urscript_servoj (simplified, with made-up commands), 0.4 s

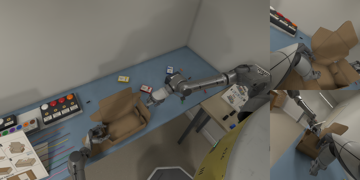R joints 12 62 -45 124 66 -27 -25, 478 -195 99, 20 28 -94, 36 87 33, 30, tips 14 19 122, 16 82 124, 7 47 80, -11 44 71. L joints 19 32 -29 82 113 -45 1, 578 97 73, -29 -92 -24, -96 29 7, 27, tips 14 -21 133, 18 -81 135, 6 -47 78, -11 -44 70. Torso joints 893. Base. Camera 224 261 927, 40 -46 -79, -74 -67 2
right: servoj([0.2041, 1.0774, -0.7817, 2.1638, 1.1598, -0.4692, -0.4413])
right: rq_move(182)
right: set_thumb([0.014, 0.019, 0.122])
right: set_index([0.016, 0.082, 0.124])
right: set_middle([0.007, 0.047, 0.080])
right: set_ring([-0.011, 0.044, 0.071])
left: servoj([0.3343, 0.5672, -0.4992, 1.4358, 1.9768, -0.7842, 0.0225])
left: rq_move(188)
left: set_thumb([0.014, -0.021, 0.133])
left: set_index([0.018, -0.081, 0.135])
left: set_middle([0.006, -0.047, 0.078])
left: set_ring([-0.011, -0.044, 0.070])
set_torso([0.893])
set_base([0.000, 0.000, 0.0000])

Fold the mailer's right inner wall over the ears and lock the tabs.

right: servoj([0.3643, 0.9976, -0.8773, 2.0878, 1.3459, -0.4801, -0.6140])
right: set_thumb([0.015, 0.018, 0.122])
right: set_index([0.016, 0.083, 0.124])
right: set_ring([-0.011, 0.043, 0.071])
left: servoj([0.3287, 0.5610, -0.4977, 1.4264, 1.9793, -0.7880, 0.0118])
left: rq_move(177)
left: set_thumb([0.013, -0.018, 0.133])
left: set_index([0.016, -0.084, 0.135])
left: set_middle([0.007, -0.047, 0.078])
